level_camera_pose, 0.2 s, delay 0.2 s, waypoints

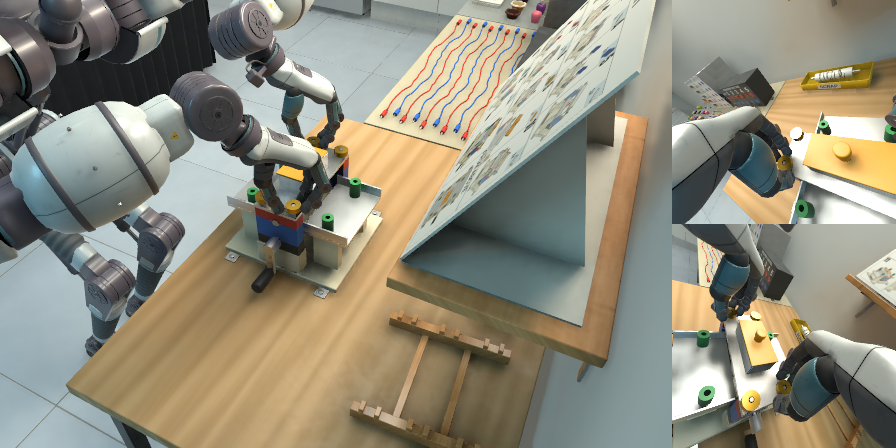R -73 631 728, 0 100 -1, 95 1 32, 24, tips 22 37 153, 34 82 155, 9 82 155. L -43 631 924, -2 100 -1, -95 -2 -30, 24, tips 22 -38 153, 34 -82 155, 9 -84 154. Base. Camera 1607, 1 68 73, 100 -1 0
R482658432500600499595501532024t500500500i500500500m500500500 L489658481498600499405498470024t500500500i500500500m500500500 B500500500

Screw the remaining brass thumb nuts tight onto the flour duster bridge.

R482658432500600499595500533001t504537484i497479493m499481492 L489658481500600501405500468001t505459482i497521492m499520492
